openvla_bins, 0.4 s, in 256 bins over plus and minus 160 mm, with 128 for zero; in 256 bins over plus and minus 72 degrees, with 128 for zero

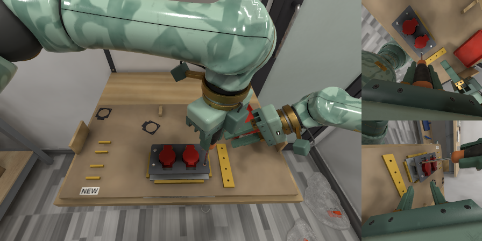R 141 51 450, -82 38 43, -57 -52 -64, 42. L 66 39 356, 0 64 77, 77 -49 40, 29. Base. Head 0 50. Camera 499, 0 -64 -77

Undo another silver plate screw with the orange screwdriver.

128 128 128 128 128 128 97 128 128 128 128 70 58 0 128 128 128 128 128
